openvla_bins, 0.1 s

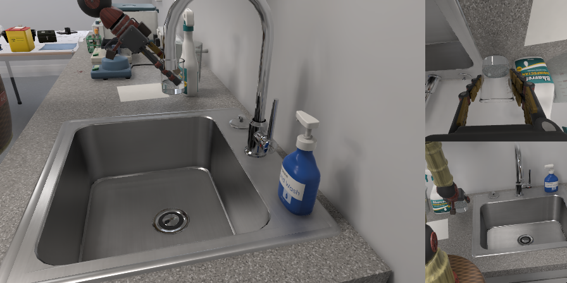R -117 -198 881, 66 58 48, -20 -48 86, 68. Camera 524, 2 -88 -48

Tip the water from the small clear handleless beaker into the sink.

127 133 119 127 131 130 123
